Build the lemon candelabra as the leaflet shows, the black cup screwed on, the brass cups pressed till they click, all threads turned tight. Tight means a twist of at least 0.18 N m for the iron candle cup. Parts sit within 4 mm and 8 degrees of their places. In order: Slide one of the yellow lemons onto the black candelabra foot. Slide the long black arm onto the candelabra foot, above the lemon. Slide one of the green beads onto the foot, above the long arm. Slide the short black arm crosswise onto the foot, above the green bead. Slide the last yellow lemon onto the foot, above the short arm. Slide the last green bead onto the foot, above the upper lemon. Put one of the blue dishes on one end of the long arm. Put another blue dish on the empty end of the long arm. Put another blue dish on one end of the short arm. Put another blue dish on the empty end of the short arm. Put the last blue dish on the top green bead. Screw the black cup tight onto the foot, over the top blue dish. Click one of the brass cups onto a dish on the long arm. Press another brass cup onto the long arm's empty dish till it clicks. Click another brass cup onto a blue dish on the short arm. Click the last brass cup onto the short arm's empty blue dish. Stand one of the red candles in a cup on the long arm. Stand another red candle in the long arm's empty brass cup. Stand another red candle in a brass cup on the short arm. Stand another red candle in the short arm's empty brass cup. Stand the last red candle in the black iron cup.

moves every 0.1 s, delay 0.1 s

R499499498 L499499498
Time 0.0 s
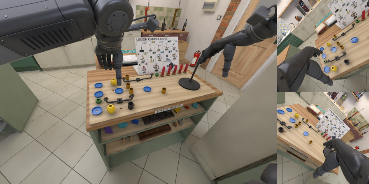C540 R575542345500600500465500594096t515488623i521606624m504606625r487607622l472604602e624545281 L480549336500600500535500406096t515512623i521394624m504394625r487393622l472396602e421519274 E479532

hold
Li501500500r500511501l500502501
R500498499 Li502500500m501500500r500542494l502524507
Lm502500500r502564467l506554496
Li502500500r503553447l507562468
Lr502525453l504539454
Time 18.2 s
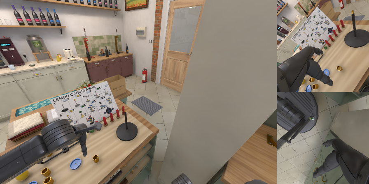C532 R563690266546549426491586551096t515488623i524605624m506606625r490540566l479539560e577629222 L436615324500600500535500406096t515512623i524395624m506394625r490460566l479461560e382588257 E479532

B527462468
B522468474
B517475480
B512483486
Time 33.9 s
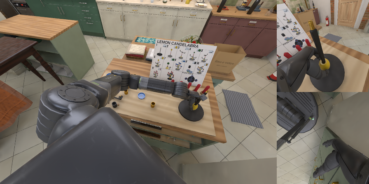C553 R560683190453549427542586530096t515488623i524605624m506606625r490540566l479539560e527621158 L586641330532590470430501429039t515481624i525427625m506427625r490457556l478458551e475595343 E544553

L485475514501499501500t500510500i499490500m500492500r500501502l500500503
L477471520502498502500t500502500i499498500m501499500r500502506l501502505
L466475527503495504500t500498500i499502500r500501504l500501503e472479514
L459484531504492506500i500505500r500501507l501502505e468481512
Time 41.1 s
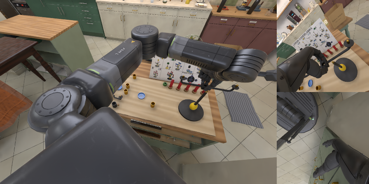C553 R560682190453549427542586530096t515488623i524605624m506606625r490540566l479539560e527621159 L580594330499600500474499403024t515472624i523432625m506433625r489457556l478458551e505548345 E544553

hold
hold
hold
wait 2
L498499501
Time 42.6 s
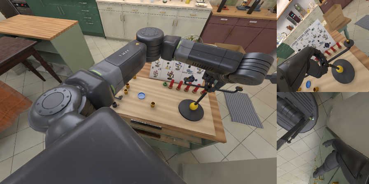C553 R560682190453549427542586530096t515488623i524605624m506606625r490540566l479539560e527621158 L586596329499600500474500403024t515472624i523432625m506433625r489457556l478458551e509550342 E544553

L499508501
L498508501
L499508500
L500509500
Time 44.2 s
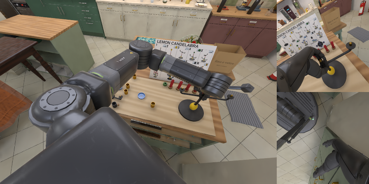C553 R560683190453549427542586530096t515488623i524605624m506606625r490540566l479539560e527621159 L587616329527596493473501404024t515472624i524433625m506433624r490457556l478458551e497566348 E544553

L498531500e493518499
L499533500e498518496
L499532500e500517495
L499523500e500512496
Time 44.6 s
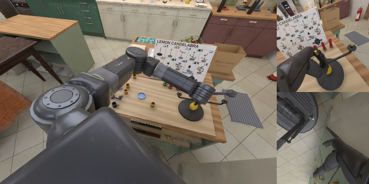C553 R560683190453549427542586530096t515488623i524605624m506606625r490540566l479539560e527621158 L586628329533594491474500404024t515472624i524433625m506433624r490457556l478458551e495573347 E544553

L499514500t501480494i498510497m500509497e500507498
L499507500t500493498i499504499m500503499
Lt500501500i500499500m500499500
L499499500t500501500m500499500
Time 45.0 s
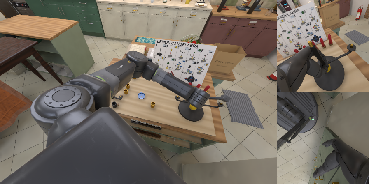C553 R560683190453549427542586530096t515488623i524605624m506606625r490540566l479539560e527621159 L586633329533594491474500404025t515472624i524432625m506432624r490457556l478458551e495575346 E544553

L499496500t500502500i500499500m500498500
L500488500t500502500i500498500m500498500
L499480501t500507500i500495500m500495500r500501501l500501501
L493470505t500508500i500492500m500493500r500500503l500500503
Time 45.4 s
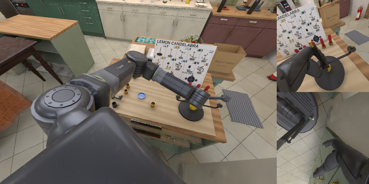C553 R560683190453549427542586530096t515488623i524605624m506606625r490540566l479539560e527621158 L586631329533594491474500404030t515475624i524430625m506429625r490457556l478458551e495573347 E544553

L484465509t500504500i500498500m500497500r500501505l500501504e484480512
L471467516t500505500i500496500m500496500r501503505l501502506e470480516
L461474522r500502506e459482517
L457480530499499499500r500500503l501501502e450485516
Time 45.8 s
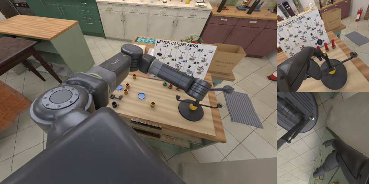C553 R560683190453549427542586530096t515488623i524605624m506606625r490540566l479539560e527621159 L580620332533594491473501404041t515481624i524425625m506424625r490458560l478459555e489568351 E544553

L460483536r500499503l500500502e447485513
L467485542r500500502
L474486547500500500500
L481488551l501500501
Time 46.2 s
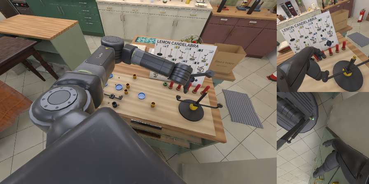C553 R561683190453549427542586530096t515488623i524605624m506606625r490540566l479539560e528621158 L565612346534593491474500403047t515484624i524422625m506422625r490459565l478460558e469562356 E544553

L485490554
L487499553500500499500r500500501e477495499
L487509552e480497499
L488525544500499499500
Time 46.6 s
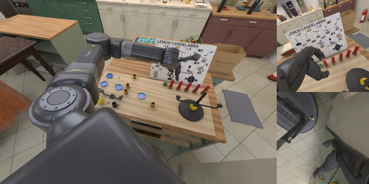C553 R560683190453549427542586530096t515488623i524605624m506606625r490540566l479539560e528621158 L557610369535593491474500403047t515484624i524422625m506422625r490459566l479460559e455559356 E544553

L490538535
L492548524
L494551515
L496549508500500499500
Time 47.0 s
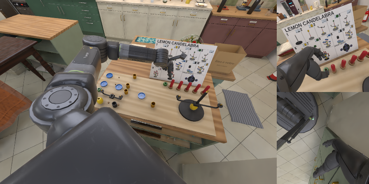C553 R560682190453549427542586530096t515488623i524605624m506606625r490540566l479539560e528621158 L554622381535593491475500403047t515484624i524422625m506422625r490459566l479460559e453563355 E544553

L497543505e505516497
L498532504
L500521502
L500512502
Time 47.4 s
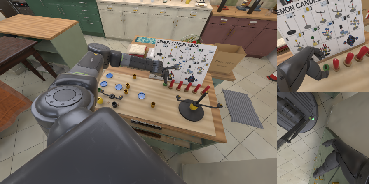C553 R560683190453549427542586530096t515488623i524605624m506606625r490540566l479539560e528621158 L552641384536593490475500403047t515484624i524422625m506422625r490459566l479460559e455571354 E544553

L501505501
hold
L501500500
hold
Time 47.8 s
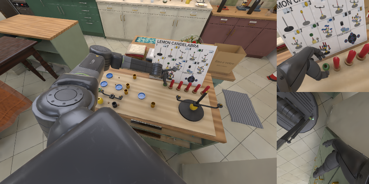C553 R560683190453549427542586530096t515488623i524605624m506606625r490540566l479539560e528621158 L552643385536593491475500403047t515484624i524422625m506422625r490459566l479460559e455572354 E544553

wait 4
L501500499
L502500499
hold
hold
hold
L500505500t500499500i499501500
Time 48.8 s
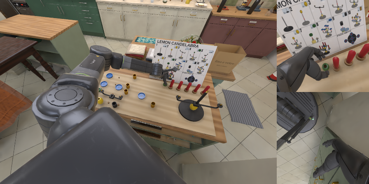C553 R560683190453549427542586530096t515488623i524605624m506606625r490540566l479539560e528621158 L552644385536593491475500403047t515484624i524422625m506422625r490459566l479460559e455572354 E544553

L500510500t501493500i499503500m500502500r500500499l500500499
L501516499t500498500i500502500r500501500l500501500
L501518500t500496500i500502500
L501516500t500491498i500506499m500505499r500500498l500500499
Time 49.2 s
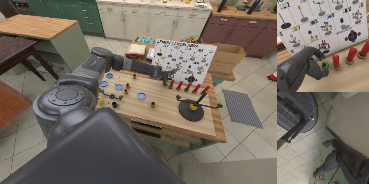C553 R560683190453549427542586530096t515488623i524605624m506606625r490540566l479539560e528621158 L552648385536593491475500403041t515481624i524424625m506424625r490460566l479461559e456574353 E544553

L500510501t500496500i500505500m500504500r500499500l500500501
L501504499t500493500i500509500m500509500l500500501
Lt500499501i500503500m500509501r500500501l500500501
Lt500498501i500505500m500504501
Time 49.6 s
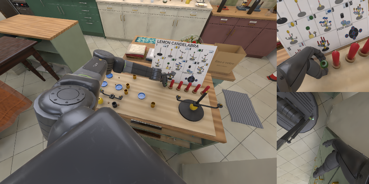C553 R560683190453549427542586530096t515488623i524605624m506606625r490540566l479539560e528621158 L552652385536593491475500403029t515475624i524431625m506430625r490459566l479461560e457576353 E544553

Lt500498500i500501500m500499500
Lt501488497i499505499m500502498r500500498l501500498
Lt502481494i499508498m500507497r500500497l501500497
L500499500t502480493i499510497m500509496
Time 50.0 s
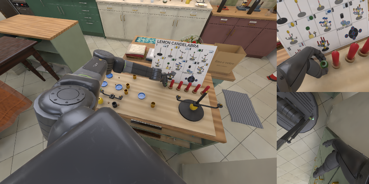C553 R560683190453549427542586530096t515488623i524605624m506606625r490540566l479539560e528621158 L552652385536593491475500403026t515473624i524433625m506431625r490460565l479461559e457576353 E544553

L500497500t501481494i499512497m500511497r500500497l501500497
L500490500r500500497
L501481500l501500498
L502469499i498510497r500500497l500500498e494484504
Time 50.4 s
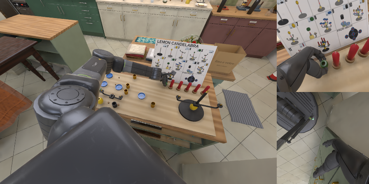C553 R560683190453549427542586530096t515488623i524605624m506606625r490540566l479539560e528621158 L552650385536593491475500403024t515472624i524434625m506432625r490460561l479461556e457576353 E544553

L502458498e493478505
L503449496r500499497l500500498e492476505
L504445494e494474505
L505444491e495477504
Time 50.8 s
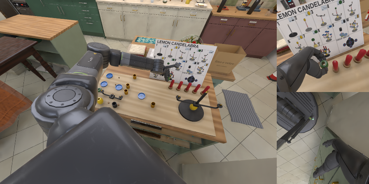C553 R560683190453549427542586530096t515488623i524605624m506606625r490540566l479539560e528621158 L553633384536593491475500403024t515472624i524434625m506432625r491460558l479461553e454568354 E544553

L507444488r499499498l500499499e498479503
L510446483e502480503
L513448478
L516453471m500510496r500499499l500499499
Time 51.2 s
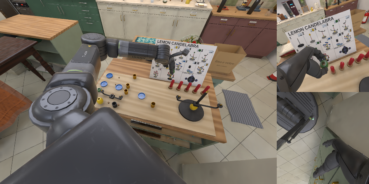C553 R560682190453549427542586530096t515488623i524605624m506606625r490540566l479539560e528621158 L556608377536593491475500403024t515472624i524434625m506432625r490459557l479460552e454557356 E544553

L519458466
L522465462
L525471457e532486501
L526479454
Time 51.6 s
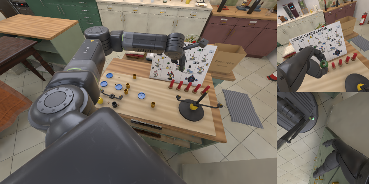C553 R560682190453549427542586530096t515488623i524605624m506606625r490540566l479539560e528621158 L564594362536593491475500403024t515472624i524434625m507432625r490458556l478459551e463552357 E544553

L526486452
L527493450
L527499451e544497493
L525505455
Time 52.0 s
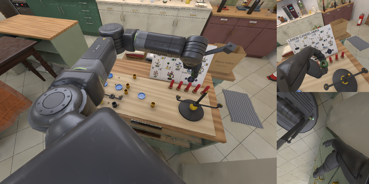C553 R560683190453549427542586530096t515488623i524605624m506606625r490540566l479539560e528621158 L574591343536593491475500403024t515472624i524434625m507432625r490458556l478459551e478551355 E544553

L521507462
L515508472
L510505483
L505504492
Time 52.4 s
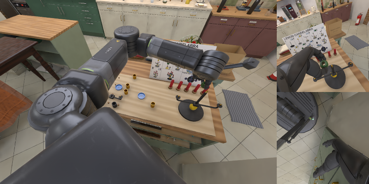C553 R560683190453549427542586530096t515488623i524605624m506606625r490540566l479539560e527621159 L581594331536593491475500403024t515472624i524434625m507432625r490458556l478459551e490552352 E544553

L501503498
hold
hold
L500500501
